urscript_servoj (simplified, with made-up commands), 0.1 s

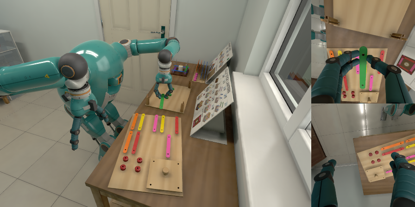R joints 116 122 -67 111 113 -104 -70, 365 -471 251, 0 0 -100, 0 100 0, 126, tips 0 -75 146, 12 74 147, -12 74 147. L joints 123 46 -73 104 -81 92 99, 461 11 142, 1 -1 -100, 97 23 1, 14, tips 0 16 145, 12 -15 146, -12 -15 147. Torso joints 345. Base. Camera 726 -784 666, -30 77 -57, 93 38 3
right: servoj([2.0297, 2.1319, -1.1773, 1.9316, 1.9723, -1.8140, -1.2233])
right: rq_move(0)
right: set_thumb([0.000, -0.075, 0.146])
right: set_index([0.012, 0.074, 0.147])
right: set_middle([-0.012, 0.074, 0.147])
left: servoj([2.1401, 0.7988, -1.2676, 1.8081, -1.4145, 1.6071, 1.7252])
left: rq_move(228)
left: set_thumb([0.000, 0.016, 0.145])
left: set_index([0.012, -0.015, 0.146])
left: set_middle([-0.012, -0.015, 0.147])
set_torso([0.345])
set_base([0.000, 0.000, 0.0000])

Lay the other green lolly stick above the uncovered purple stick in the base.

right: servoj([2.0296, 2.1311, -1.1766, 1.9321, 1.9712, -1.8151, -1.2221])
left: servoj([2.1024, 0.9534, -1.2411, 1.9324, -1.3927, 1.6205, 1.6846])
left: rq_move(254)
left: set_thumb([0.000, 0.009, 0.142])
left: set_index([0.012, -0.009, 0.144])
left: set_middle([-0.012, -0.008, 0.145])
